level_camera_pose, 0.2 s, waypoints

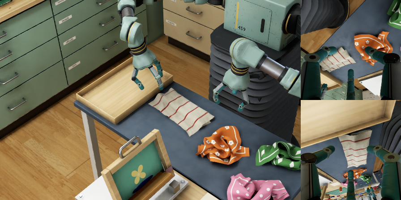R -44 1214 1475, 32 94 -13, 95 -31 6, 89, tips 0 -53 147, 46 26 147, -46 26 147. L 238 1175 1310, -10 99 9, 60 14 -79, 79, tips 0 48 147, 41 -24 147, -41 -24 146. Base. Camera 1324, -3 66 75, 100 5 0
R489804619532594487595469506089t500500500i500500500m500500500 L559794578490599509560514421079t500500500i500500500m500500500 B500500500

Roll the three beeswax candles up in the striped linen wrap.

R493804618529595489595472513116t500483500i515508500m486509500 L560794578490599509560514421080i501499500
